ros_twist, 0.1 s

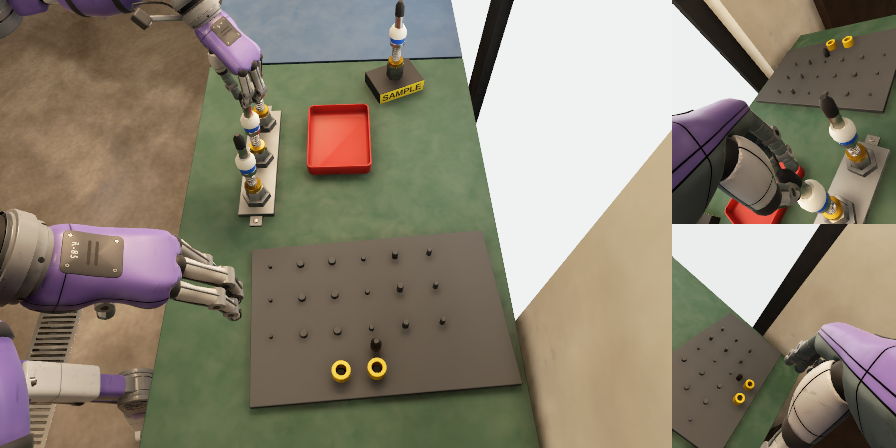R 417 -46 381, 0 0 -100, 100 0 0, 96, tips 15 -12 123, 21 106 124, 4 106 125, -13 107 122. L 489 406 189, 1 0 -100, -70 71 -1, 10, tips 15 -34 124, 24 -58 125, 6 -59 125, -11 -43 56. Base. Camera 558 -250 806, 6 51 -86, 98 -18 -4

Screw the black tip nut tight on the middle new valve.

right_twist: {linear: {x: 0.000, y: 0.000, z: 0.000}, angular: {x: 0.00, y: 0.00, z: 0.00}}
right_gripper: {position: 0.096}
right_thumb: {thumb_x: 0.000, thumb_y: 0.000, thumb_z: 0.000}
right_index: {index_x: 0.000, index_y: 0.000, index_z: 0.000}
right_middle: {middle_x: 0.000, middle_y: 0.000, middle_z: 0.000}
right_ring: {ring_x: 0.000, ring_y: 0.000, ring_z: 0.000}
left_twist: {linear: {x: -0.005, y: -0.007, z: -0.001}, angular: {x: 0.02, y: 0.07, z: 0.25}}
left_gripper: {position: 0.000}
left_thumb: {thumb_x: -0.011, thumb_y: 0.038, thumb_z: 0.011}
left_index: {index_x: 0.003, index_y: -0.023, index_z: 0.011}
left_middle: {middle_x: 0.002, middle_y: -0.021, middle_z: 0.012}
left_ring: {ring_x: 0.000, ring_y: 0.000, ring_z: 0.000}
cmd_vel: {linear: {x: 0.000, y: 0.000}, angular: {z: 0.00}}
